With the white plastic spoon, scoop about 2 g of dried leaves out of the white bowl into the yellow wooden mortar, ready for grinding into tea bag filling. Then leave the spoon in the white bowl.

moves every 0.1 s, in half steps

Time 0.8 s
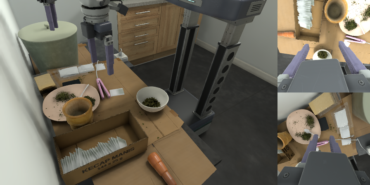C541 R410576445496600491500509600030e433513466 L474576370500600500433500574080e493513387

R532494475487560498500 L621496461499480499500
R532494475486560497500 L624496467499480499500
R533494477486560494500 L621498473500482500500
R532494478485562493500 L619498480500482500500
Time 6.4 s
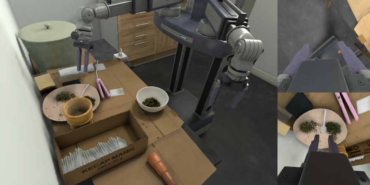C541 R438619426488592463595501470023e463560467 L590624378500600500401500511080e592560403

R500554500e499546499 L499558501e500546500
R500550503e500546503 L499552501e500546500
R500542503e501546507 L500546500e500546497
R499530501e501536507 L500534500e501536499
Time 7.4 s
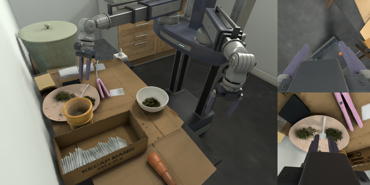C541 R438630426487592462595501470023e464573468 L590635378500600500401500511080e592573403

hold
R499506501e499508501 L500506500e500508497
R499520501e499522501 L500520500e500522497
R499538501e497536500 L500538500e500536500
R500552500e497546497 L499552501e500546500
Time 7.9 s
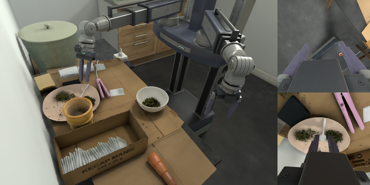C541 R438634426487592462595501470023e464577468 L590639378500600500401500511080e592577403

R500556500e497548494 L499556501e500548500
R501554501e497546497 L499554501e500546500
R500544503497500500500e501546504 L501546501e501546499
R499528501e500534506 L501532501e501534499
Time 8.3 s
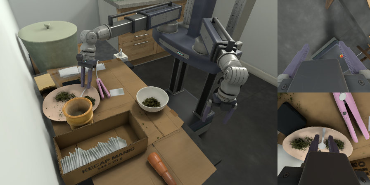C541 R438644426488592463595500470023e464587467 L590650378500600500401500511080e592587403

R500510500
hold
hold
R499498501
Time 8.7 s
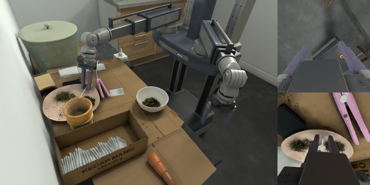C541 R438646426488592462595500470023e464588468 L590651378500600500401500511080e592588404

hold
R499498501500500500497
L499498501
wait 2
R500498500500500500497 L500498500
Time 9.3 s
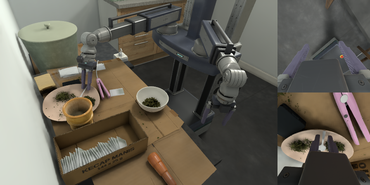C541 R438646426488592462595500470017e464588468 L590651378500600500401500511080e592588404

hold
R500498503500500500497
R500498503
R499498501500500500497
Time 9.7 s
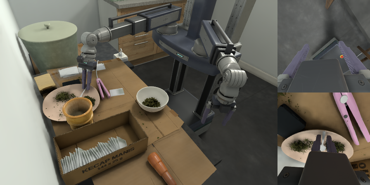C541 R438646427488592462595500470011e464588468 L590651378500600500401500511080e592588403

R500498500
R500498500500500500497
hold
R499498501500500500497
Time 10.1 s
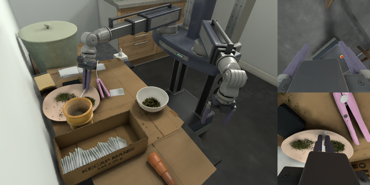C541 R438646426488592462595500470007e464588468 L590651378500600500401500511080e592588403

hold
hold
hold
R500496500 L500494500
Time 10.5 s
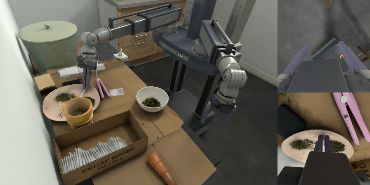C541 R438646427488592462595500470005e464588468 L590651378500600500401500511080e592588403

R500486500500500500507e500488500 L500486500e500488500
R500474500e500476500 L499474501e500476500
R501460501e500464500 L500460503e500464500
R500450503e500456503 L500450503e500456500
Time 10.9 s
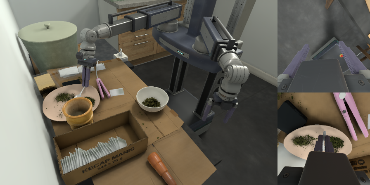C541 R438640426487592462595500470005e464584468 L590646378500600500401500511080e592584404

R499440501e501452507 L500438500e501452499
R499438501e501454507 L500436500e500454497
R500442500e501454504 L500440500e500454497
R500442500e501454501 L499438501e500454500
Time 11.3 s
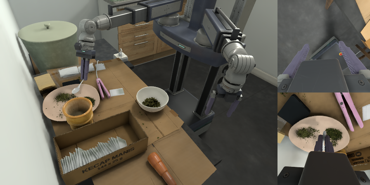C541 R438630426487591460595500470005e464574469 L590635378500600500401500511080e592574403

R500444500e500454500 L499440501e499454499
R500442500e500454503 L499438501e500454500
R499440501e500454503 L501436501e501454499
R499440501e500454503 L500436500e501454499
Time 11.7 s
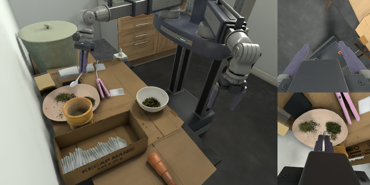C541 R438621426487591460595500470005e464564469 L590627378500600500401500511080e592564404

R500444503e499454501 L500438500e500454497
R501444501e500454500 L499440501e499454499
R500442500e500454500 L499438501e500454500
R500446500e499454499 L499442501e500454500
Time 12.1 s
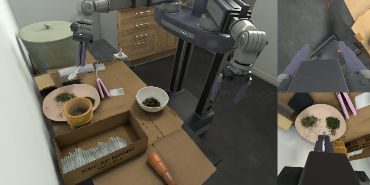C541 R438610426487591460595500470005e464554469 L589615378500600500401500511080e592554403

R499456501e496454493 L500452500e501454499
R499470501e497468494 L501466501e501468499
hold
hold
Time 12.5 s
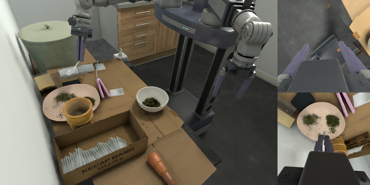C541 R438605426488592462595500470005e464547468 L590610378500600500401500511080e592547404

hold
hold
R501498501500498500500 L499498501
R510502502504490501500
R520504503511482506500
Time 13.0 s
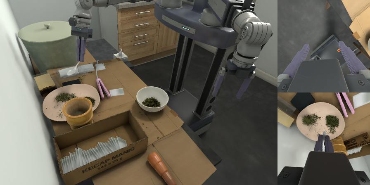C541 R438605427488592463596501472005e464547468 L590610378500600500401500511080e592547404

R532508505517470512500
R542510504521460513500
R547510502524456513500
R548508498524454513500
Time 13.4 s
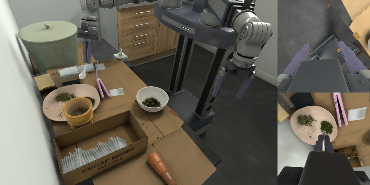C541 R446607427488595473599512498005e471547463 L590610378500600500401500511080e592547404

R547506494524454513500
R547504491522456515500
R551502487524456516500
R554502484525454515500
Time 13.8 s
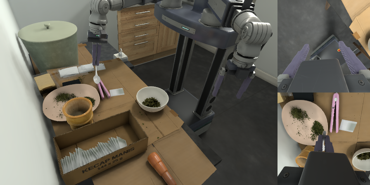C541 R457609425485598484593520532005e481547455 L590610378500600500401500511080e592547404

R556500480525454515500
R557498478524456513500
R560496476522456515500
R563494473522456515500
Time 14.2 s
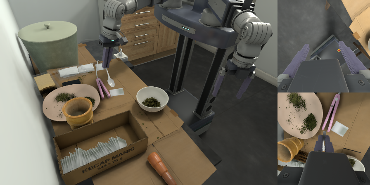C541 R468608421478597495575520563005e495547446 L590610378500600500401500511080e592547404

R566492470522454515500
R569490467524454513500
R570488466524456513500
R574486465522456515500
